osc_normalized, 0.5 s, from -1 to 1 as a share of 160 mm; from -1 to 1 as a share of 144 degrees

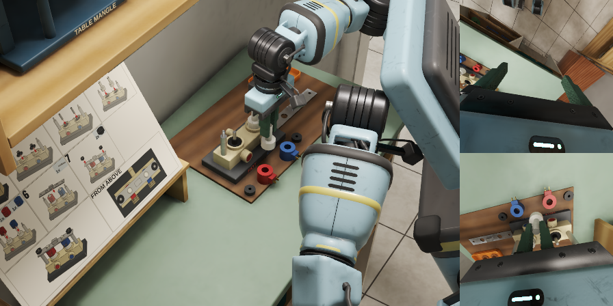R 521 -191 119, -1 0 -100, 40 92 0, 14. L 331 155 301, 0 0 -100, 0 100 0, 110. Base. Camera 320 846 1110, 19 -68 -71, -97 -26 -1

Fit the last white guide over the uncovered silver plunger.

[0.403, 0.047, 0.261, -0.002, -0.002, 0.000, 0.81, 0.000, 0.000, 0.000, 0.000, 0.000, 0.000, -1.00, 0.000, 0.000, 0.000]
